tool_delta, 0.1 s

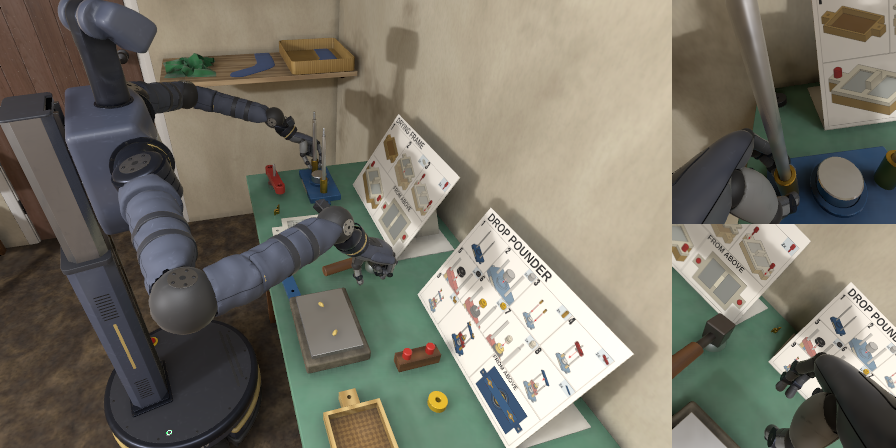R 96 685 691, 1 100 0, 89 0 46, 40, tips 15 20 125, 24 75 126, 6 74 125, -10 40 66, -21 39 60. L -62 782 1364, 23 88 -41, -87 0 -49, 18, tips 15 -30 124, 24 -62 125, 6 -63 125, -10 -42 56, -22 -41 52. Base. Camera 837, 1 61 79, 100 -2 0

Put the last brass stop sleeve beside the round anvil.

R500500500500500500501t500500500i500500500m500500501r500500500l501500500 L501502501500500500485t502491498i499505499m500504499r500500500l501501501
